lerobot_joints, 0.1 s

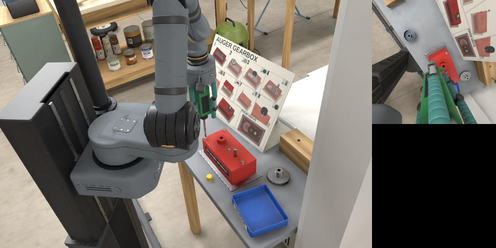R joints 9 -97 21 123 -12 41 -64, 228 275 1050, 1 1 -100, 60 80 1, 47. Torso joints 882. Base. Camera 392 -555 1722, -21 74 -64, 98 17 -11
{"j1.pos": 9.4, "j2.pos": -97.5, "j3.pos": 21.1, "j4.pos": 123.4, "j5.pos": -11.8, "j6.pos": 40.8, "j7.pos": -64.5, "grip.pos": 37, "t1.pos": 881.5, "forward.pos": 0.0, "left.pos": 0.0, "turn_left.pos": 0.0}

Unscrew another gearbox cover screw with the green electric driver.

{"j1.pos": 9.7, "j2.pos": -97.5, "j3.pos": 22.0, "j4.pos": 123.6, "j5.pos": -11.2, "j6.pos": 39.4, "j7.pos": -64.6, "grip.pos": 29, "t1.pos": 880.9, "forward.pos": -0.1, "left.pos": 0.1, "turn_left.pos": 0.0}
